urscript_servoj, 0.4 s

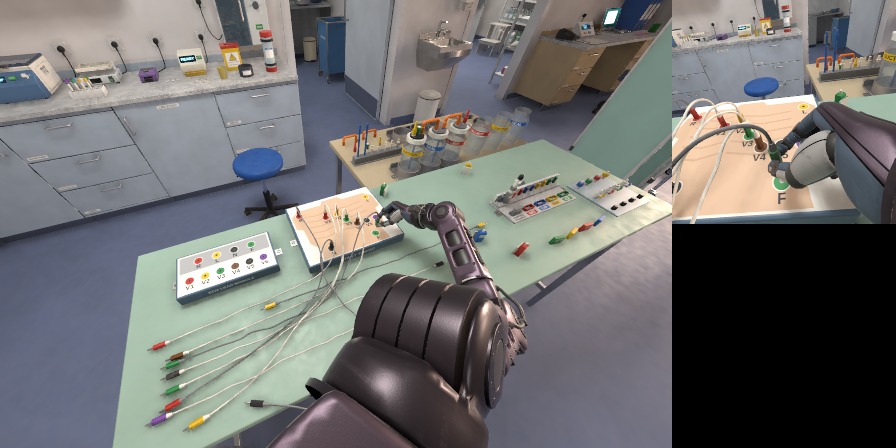R joints -30 31 62 85 85 -57 4, 265 -563 936, 59 44 -68, 60 -80 0, 2, tips 12 29 104, 13 49 105, 6 38 53, -9 36 48, -19 35 43. Torso joints 762. Base. Head -56 48. Camera 93 -70 1482, 37 -56 -74, -83 -55 0
servoj([-0.5166, 0.5433, 1.0820, 1.4758, 1.4838, -0.9958, 0.0772])
rq_move(250)
set_thumb([0.012, 0.029, 0.104])
set_index([0.013, 0.049, 0.105])
set_middle([0.006, 0.038, 0.053])
set_ring([-0.009, 0.036, 0.048])
set_little([-0.019, 0.035, 0.043])
set_torso([0.762])
set_base([0.000, 0.000, 0.0000])
set_head([-0.9856, 0.8304])

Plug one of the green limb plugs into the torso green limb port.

servoj([-0.4854, 0.5330, 1.0656, 1.4152, 1.5054, -0.9921, 0.0182])
rq_move(255)
set_thumb([0.013, 0.038, 0.101])
set_index([0.014, 0.041, 0.102])
set_middle([0.006, 0.037, 0.054])
set_little([-0.018, 0.035, 0.043])
set_base([0.000, 0.000, 0.0002])
